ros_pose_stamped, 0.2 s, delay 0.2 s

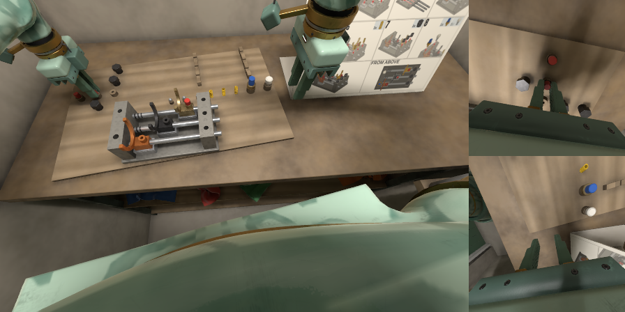R 415 -223 967, 0 1 -100, 99 -11 0, 30. L 633 288 874, 0 0 -100, 99 -11 0, 13. Base. Camera 166 -15 1251, 39 -10 -91, -25 -97 0
right_pose: {position: {x: 0.4149, y: -0.2232, z: 0.9675}, orientation: {x: -0.745, y: -0.667, z: -0.003, w: 0.001}}
right_gripper: {position: 0.0303}
left_pose: {position: {x: 0.6332, y: 0.2878, z: 0.8743}, orientation: {x: 0.744, y: 0.669, z: -0.002, w: 0.001}}
left_gripper: {position: 0.0125}
base: {forward: 0.0000, left: 0.0000, turn_left: 0.000}

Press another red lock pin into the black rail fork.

right_pose: {position: {x: 0.4149, y: -0.2232, z: 0.9674}, orientation: {x: -0.745, y: -0.667, z: -0.004, w: 0.001}}
left_pose: {position: {x: 0.6262, y: 0.2800, z: 0.9197}, orientation: {x: 0.744, y: 0.669, z: -0.001, w: 0.001}}
left_gripper: {position: 0.0000}
base: {forward: 0.0000, left: 0.0001, turn_left: 0.000}
